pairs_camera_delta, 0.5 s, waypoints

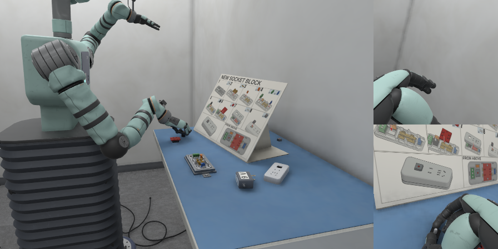R -12 45 1158, 25 67 70, 89 13 -43, 3, tips 15 27 91, 15 50 92, 6 36 62. L -160 -513 1332, 90 44 -2, -12 21 -97, 81, tips 13 10 103, 18 -89 104, 3 -89 105. Base. Camera 373, -1 -96 -28

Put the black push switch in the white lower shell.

R: position x=+0 y=-12 z=-3 grip=-3 thumb thumb_x=+0 thumb_y=+2 thumb_z=-2 index index_x=+0 index_y=-3 index_z=-2 middle middle_x=+0 middle_y=+0 middle_z=-4 | L: position x=+0 y=+0 z=+0 | base forward=+0 left=+0 turn_left=+0.0
